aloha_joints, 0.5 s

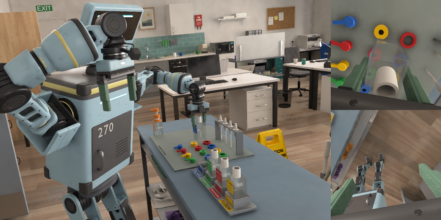R joints 146 50 -96 101 -55 111 -124, 361 -269 1335, 0 0 -100, 0 -100 0, 110. L joints 84 109 -86 120 -91 78 -30, 238 549 998, -1 0 -100, 65 76 0, 55. Torso joints 506. Base. Camera 886 -922 1515, -49 84 -25, 87 48 -9
[1.465, 1.899, -1.498, 2.087, -1.590, 1.361, -0.516, 0.50, 2.542, 0.870, -1.683, 1.760, -0.959, 1.944, -2.160, 1.00, 0.506, 0.000, 0.000, 0.000]

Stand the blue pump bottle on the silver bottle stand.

[1.454, 1.596, -1.392, 2.154, -1.630, 1.470, -0.182, 0.41, 2.541, 0.871, -1.684, 1.760, -0.960, 1.943, -2.161, 1.00, 0.506, 0.000, 0.000, 0.000]
